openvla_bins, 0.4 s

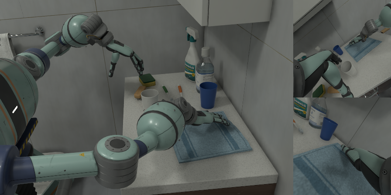R 206 135 992, 16 77 61, 88 -39 27, 28, tips 56 104 74, 27 145 95, 3 148 107, -19 143 100. L -82 -95 1036, 6 87 49, -100 8 -1, 96, tips 15 12 123, 21 -106 124, 4 -106 125, -13 -107 122. Camera 1479, -7 -87 -49

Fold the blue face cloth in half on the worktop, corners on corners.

72 131 98 129 128 127 77 128 128 128 128 128 128 129 132 123 129 128 126 128 128 128 128 128 128 255 128 128 128 128 128 128 128 128 128 128 128 128
